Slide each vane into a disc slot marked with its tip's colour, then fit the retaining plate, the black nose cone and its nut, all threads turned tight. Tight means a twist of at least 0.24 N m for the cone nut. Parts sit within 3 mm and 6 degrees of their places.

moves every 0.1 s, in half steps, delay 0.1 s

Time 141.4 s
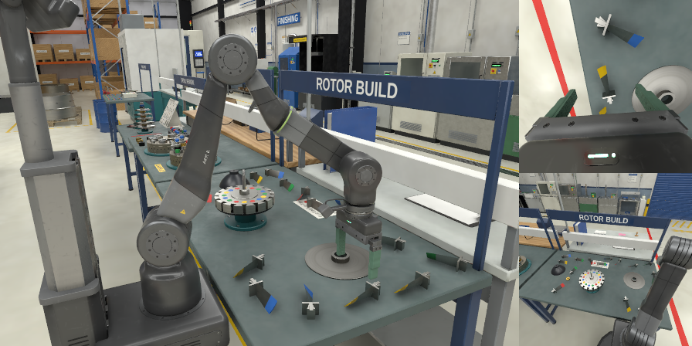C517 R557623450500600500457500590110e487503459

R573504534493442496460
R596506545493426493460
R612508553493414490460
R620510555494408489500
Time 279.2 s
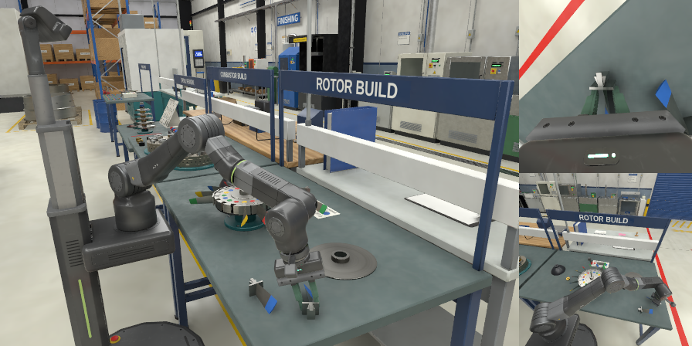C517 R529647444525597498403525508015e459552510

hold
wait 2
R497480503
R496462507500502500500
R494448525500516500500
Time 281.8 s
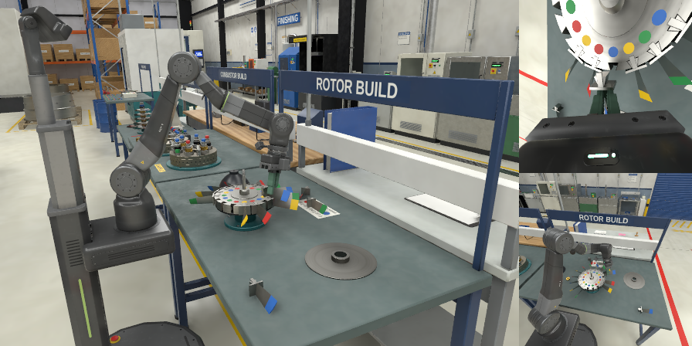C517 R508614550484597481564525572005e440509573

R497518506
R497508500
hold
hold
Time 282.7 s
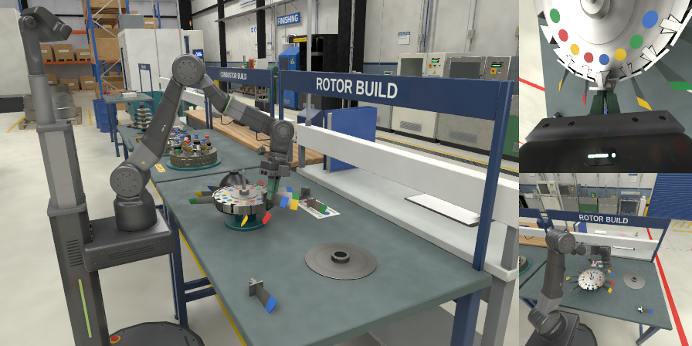C517 R508619552482597483568525569005e443511574

R497522500
R497528500
R497528500
R497520500
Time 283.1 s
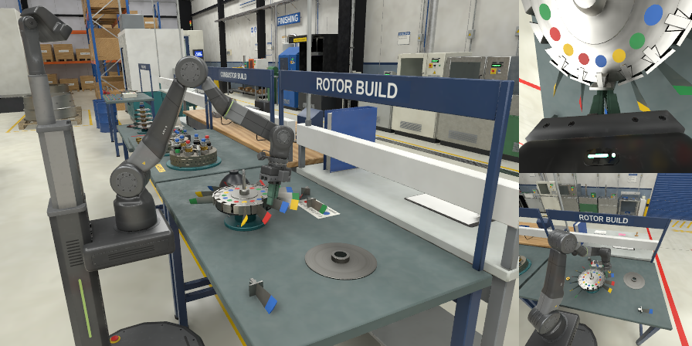C517 R508625552483597483568525569005e445512574

R499510501500500500500
hold
hold
R497500500500500500525
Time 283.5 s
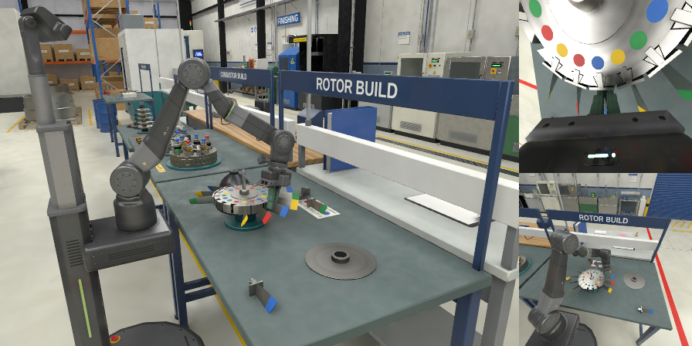C517 R508627552482597483568525569005e447514574

hold
hold
hold
hold
hold
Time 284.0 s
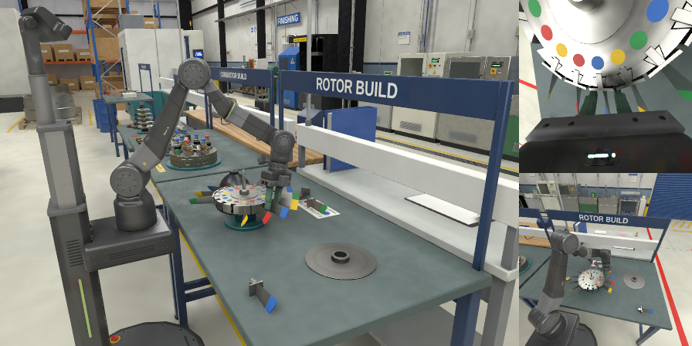C517 R508628552482597483568525569030e447514574

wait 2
R500478503
R503452506
R510418507
R520392509500502500500
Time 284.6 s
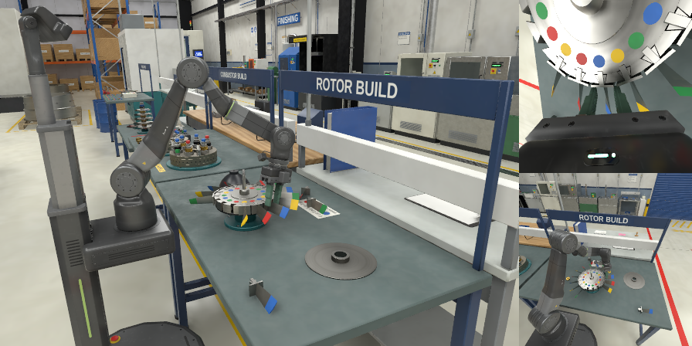C517 R509623552482597483568525569030e445512574

R542386511500504500500
R568400514500506500500
R598438516500508500500
R619478517500510500500
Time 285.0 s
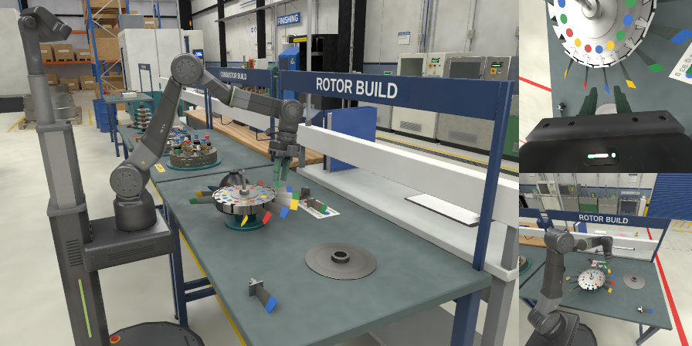C517 R518600554482597483570525567030e443511575

R627516520499512501500
R624540529500512500500
R609552553500514500500
R589556578499514499500
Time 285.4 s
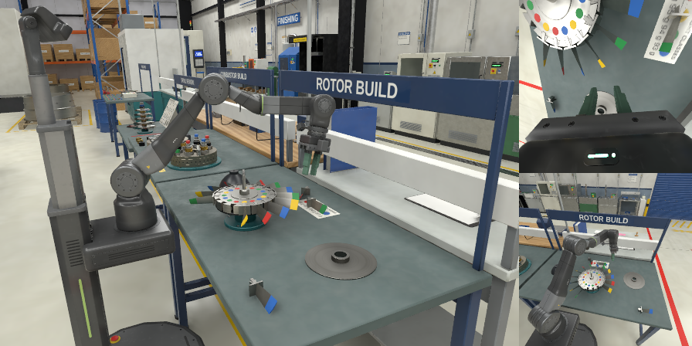C517 R544601559480597485575525562030e465530577

R556556605499514499500
R529552620501514499500
R505550627501512499500
R491552624500510497500
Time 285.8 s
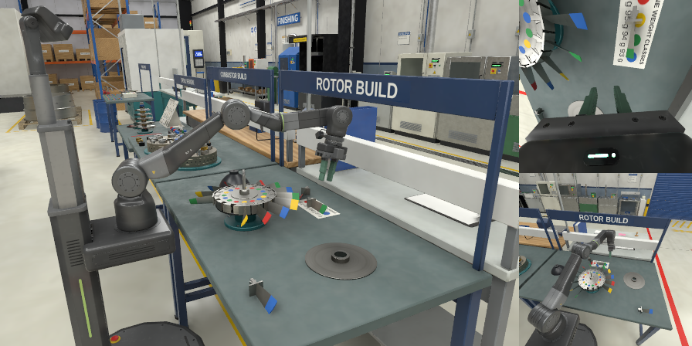C517 R559612579478597486581525553030e478551587

R484562615500510497500
R483570593500508500500
R483570557501506501500
R486556525
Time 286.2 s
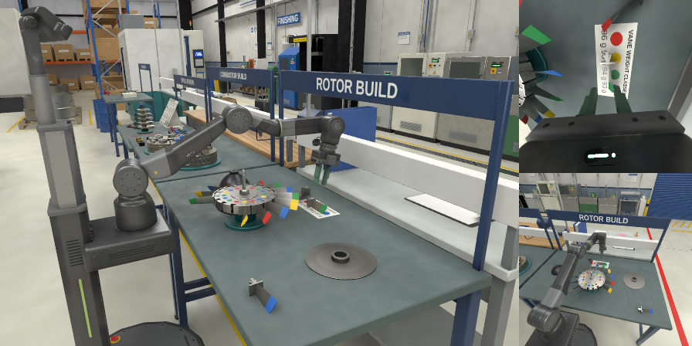C517 R557626603478597487584525547030e478557599

R489538506
R493524499
hold
hold
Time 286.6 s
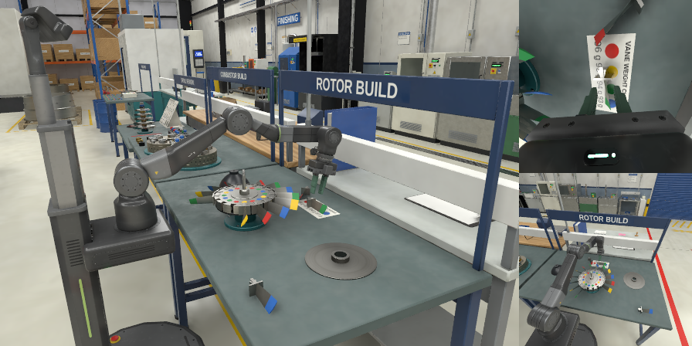C517 R555635607478597488585525546030e478558601

R497498500
hold
R497500500
R496510496
R493524493
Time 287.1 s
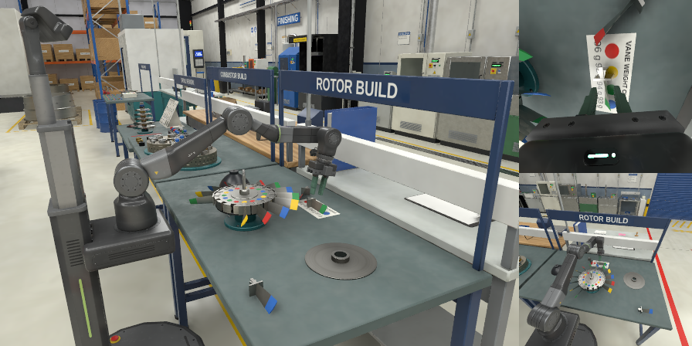C517 R555636607478597488585525546030e478558601

R489538491500502500500
R487546493
R489540494
R492526497
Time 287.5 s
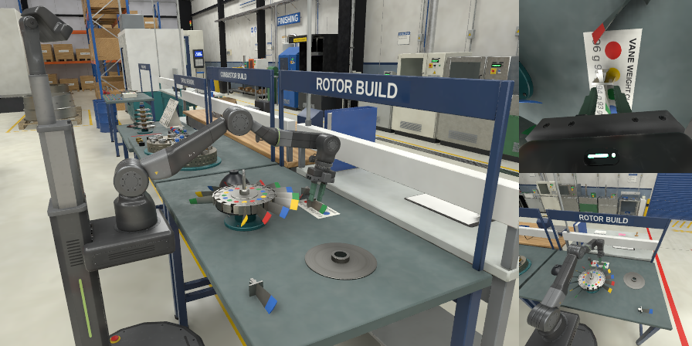C517 R553644605477597489585525545030e478558601

R496510499
R497502500
hold
R497498500499500499470
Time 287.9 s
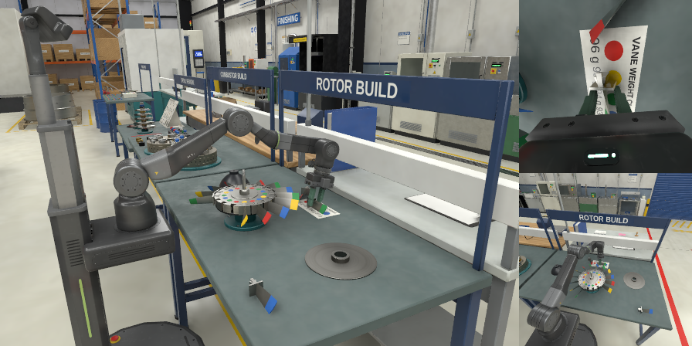C517 R552647605477597489585525545030e479559601

hold
hold
hold
hold
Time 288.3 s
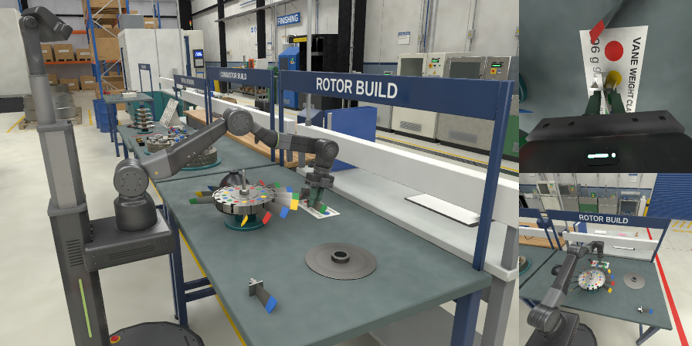C517 R552647605478597488586525545006e478558601

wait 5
R497498497
hold
hold
hold
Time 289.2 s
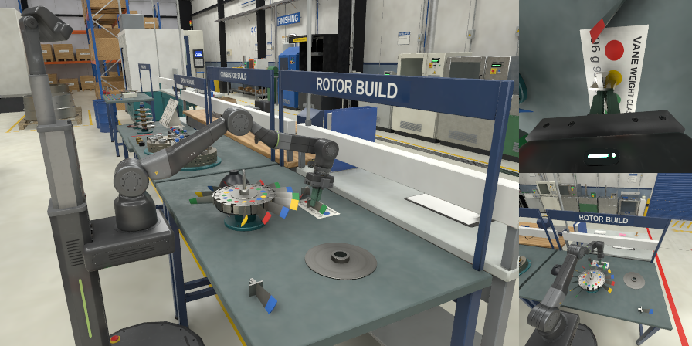C517 R552647604478597488586525545005e478558601

R499478499
R499454499
R493418496500502500500
R486394489500506500500
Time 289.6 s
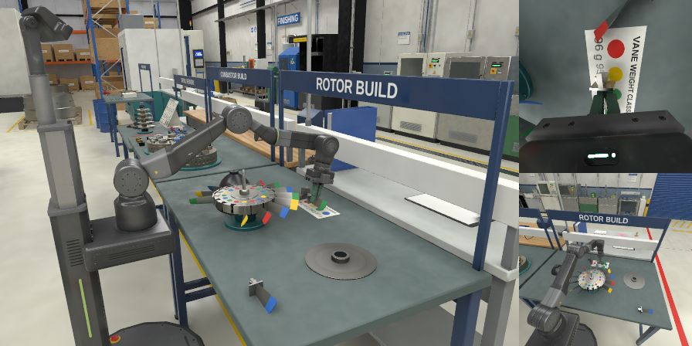C517 R552641604478597488586525545005e478556600

R473382470500512500500
R458390452501520501500
R439412431501530501500
R427438415500536500500
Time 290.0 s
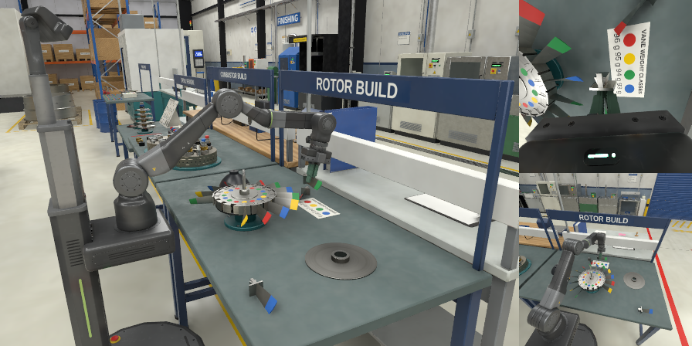C517 R545618596477597491590525535005e470541595

R418466406500540500500
R411486405500542500500
R405496411499544501500
R400496416499544501500
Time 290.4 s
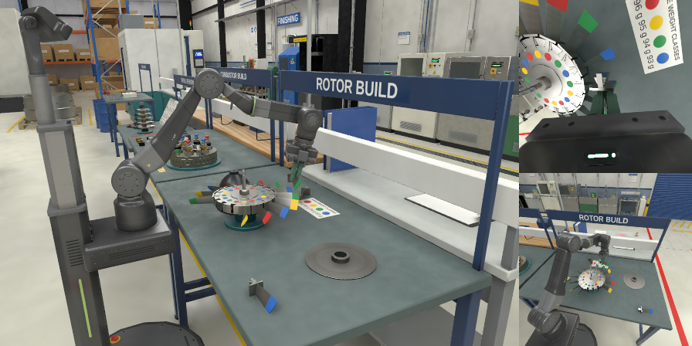C517 R527612577475597499597525506005e457522582

R393496426500544500500
R386496433500544500500
R380496445499544501500
R376496454499544501500
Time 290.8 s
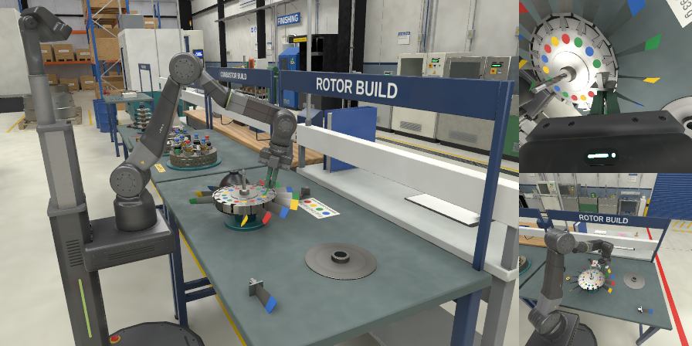C517 R504612561476597507593525474005e441509572

R373498463500544500500
R373500469500542500500
R380504473499538501500
R395508477499534501500
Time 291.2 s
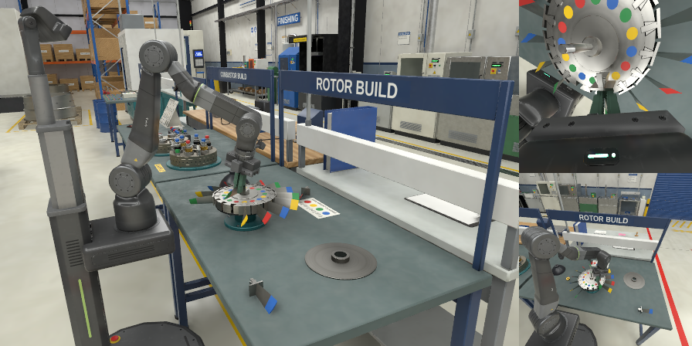C517 R477612553480597514580525445005e420500568

R424516483500526500500
R452522489500516500500
R479524496
R494520500499502501500
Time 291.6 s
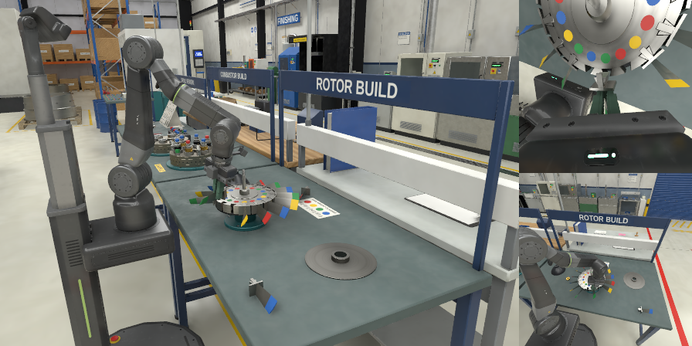C517 R462616550483597518570525433005e409496566

hold
hold
hold
R500506503
R500512503
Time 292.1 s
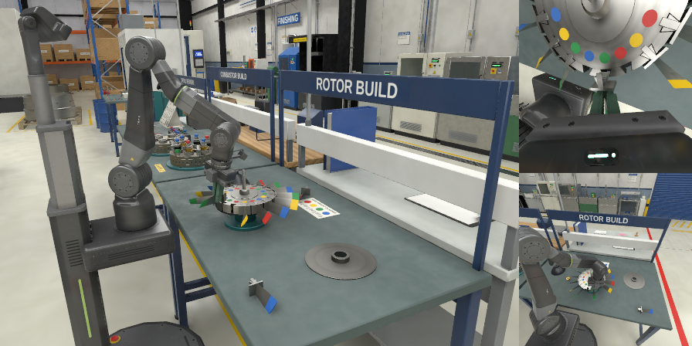C517 R462618550482597517569525432005e411497566

R500516503501500501500
R499518501
R500524500
R500528500
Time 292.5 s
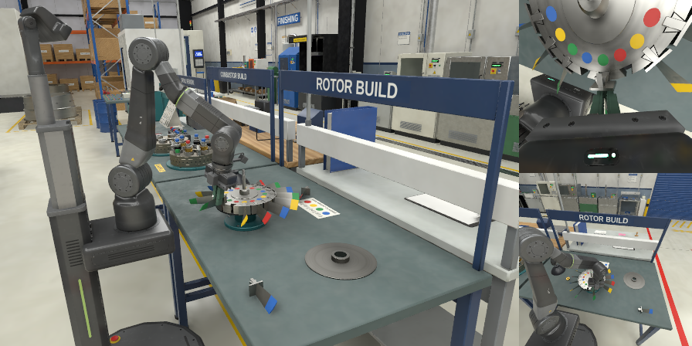C517 R462621551482597518569525432005e414498566

R500526500
R500522500
R500512500
hold
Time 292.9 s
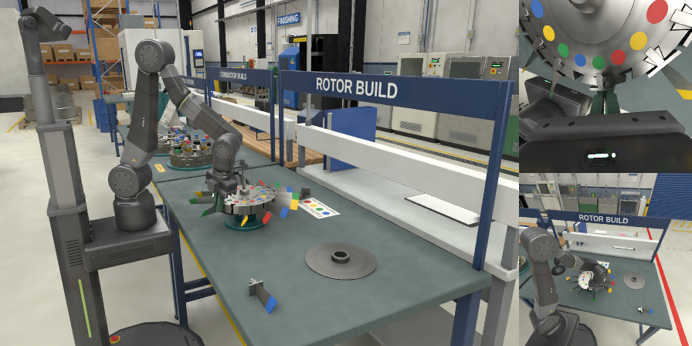C517 R462627551482597518569526432005e419499565

hold
R497502500500500500525
hold
hold
hold
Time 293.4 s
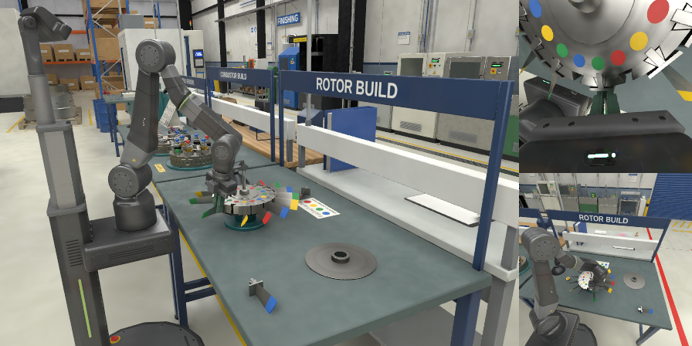C517 R462628551482597518569526433005e419499565

hold
hold
R499498501
hold
hold
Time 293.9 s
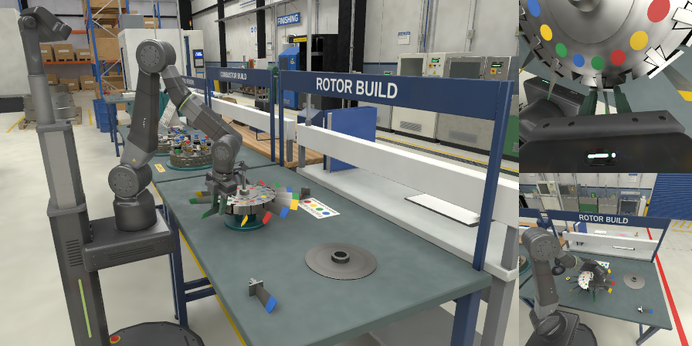C517 R462628551482597518569526432030e419499565

hold
hold
hold
R499500501
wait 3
R500480500
R504456499
R507422499
R511396500
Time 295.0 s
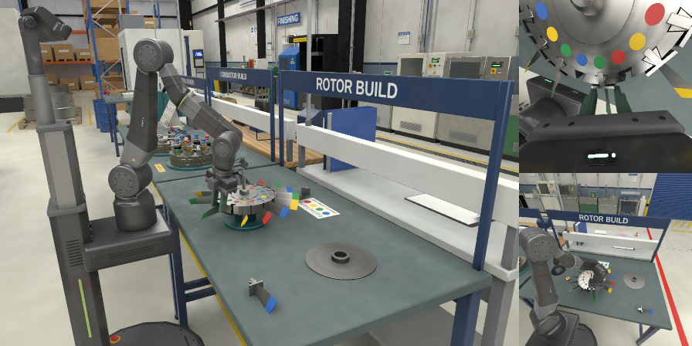C517 R463624550482597518569526433030e416498565

R521382507500498500500
R532382521500496500500
R552402544500494500500
R568428565500494500500
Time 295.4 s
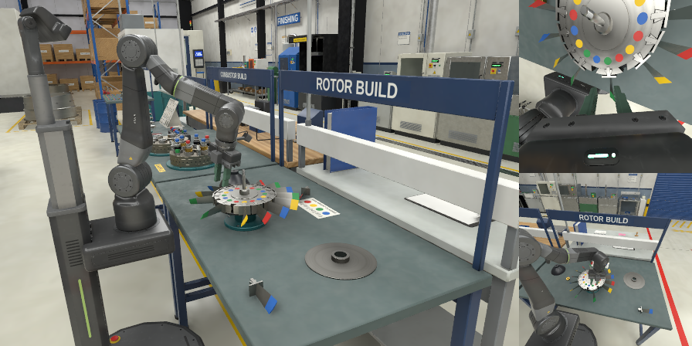C517 R467600552482597517570525433030e403495568

R582466582500492500500
R586500592500492500500
R587522596501492501500
R587532596501490501500
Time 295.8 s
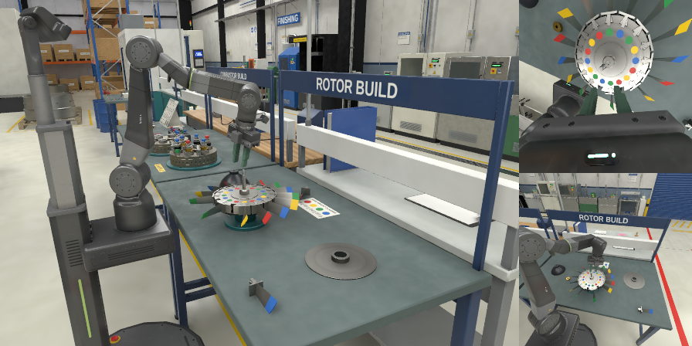C517 R484591568481597516574525437030e411497571

R586540592501490499500
R583544592501492499500
R582548591501492499500
R583550592501492499500
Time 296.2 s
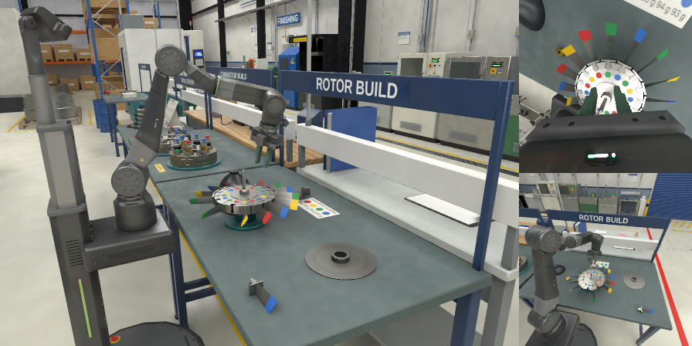C517 R503599587479597515578525442030e430504579

R582552591501492499500
R580554589501492499500
R579556588501492499500
R580558586501492499500
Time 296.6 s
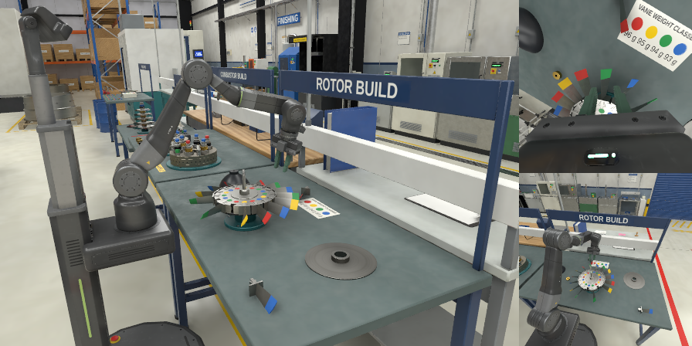C517 R521609606478597513581525447030e448517590

R579560588500492497500
R578562586500492497500
R572562584501492499500
R563560575501492499500
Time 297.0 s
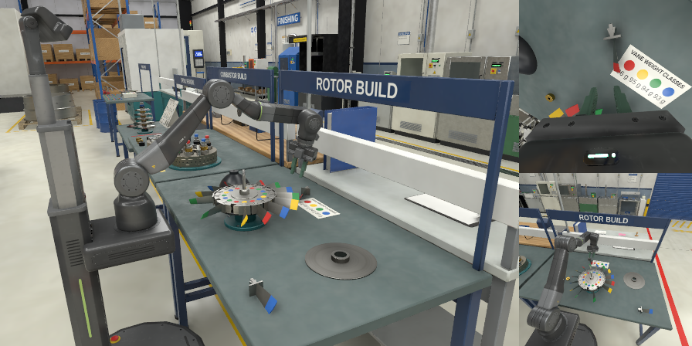C517 R539622625478597512584525452030e464536601

R545552554
R524544533501498499500
R507530516
R499520507
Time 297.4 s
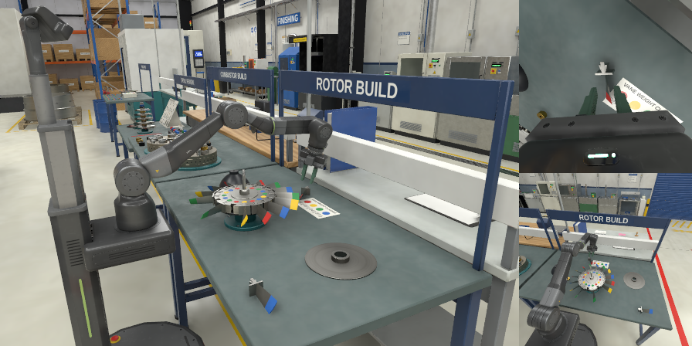C517 R549633637478597511586525456030e473554609

R496510501
hold
R499500499
hold
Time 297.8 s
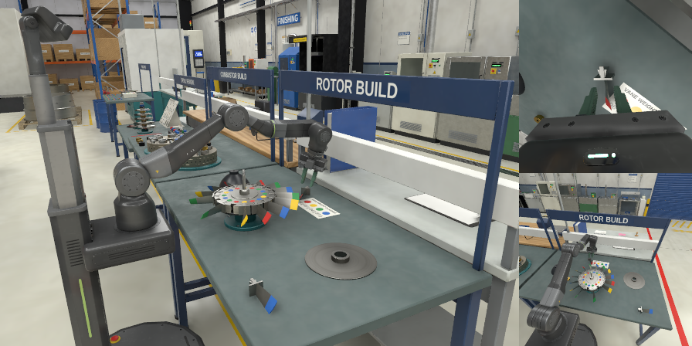C517 R549636638478597511586525456030e474556610

hold
hold
R497498497
hold
hold
R499498499
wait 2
R496510501
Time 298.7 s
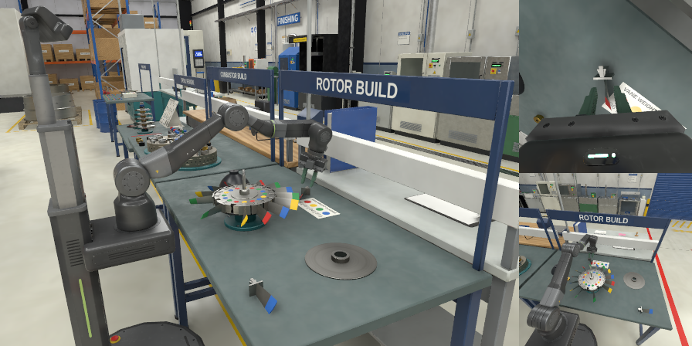C517 R549636637478597512586525456030e474556610

R492526503
R489540503
R487544504
R490538504
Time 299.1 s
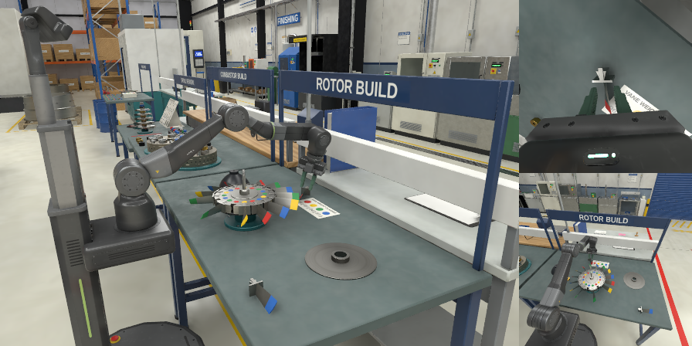C517 R548641638478597512586525456030e474556610

R492526503
R494512500
hold
hold
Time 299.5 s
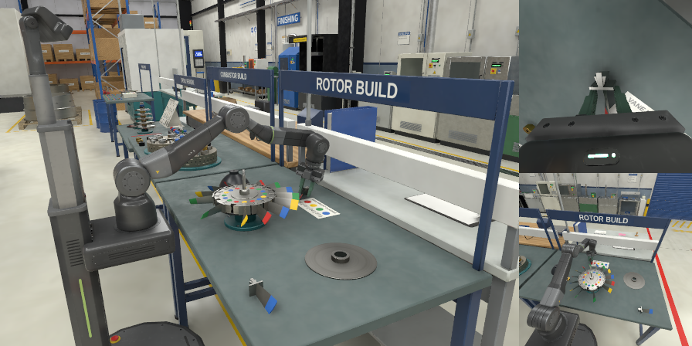C517 R546647639478597512586525456030e474558611

R497498500500500500470
hold
hold
hold
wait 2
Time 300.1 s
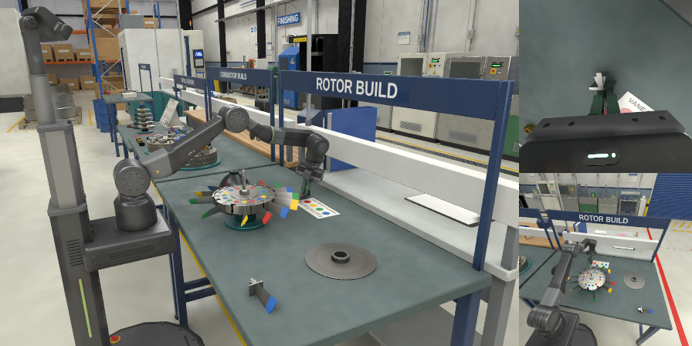C517 R546647639478597511586525456005e474558611

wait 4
R499478499
R499452499
R497418492
R492394480
